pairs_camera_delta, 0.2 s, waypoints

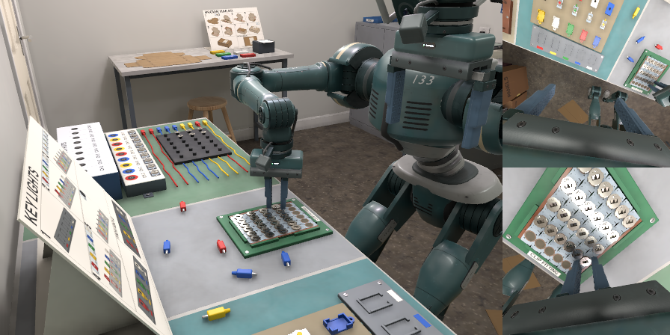R 56 78 978, 2 91 42, -99 -4 13, 20. L 238 -57 581, 3 91 41, -54 -33 77, 110. Base. Camera 501, -3 -91 -41

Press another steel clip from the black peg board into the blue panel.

R: position x=+0 y=+1 z=+0 rotation rx=+0.0 ry=+0.1 rz=-0.1 grip=+15 | L: position x=+0 y=+0 z=+0 | base forward=+0 left=+0 turn_left=+0.0
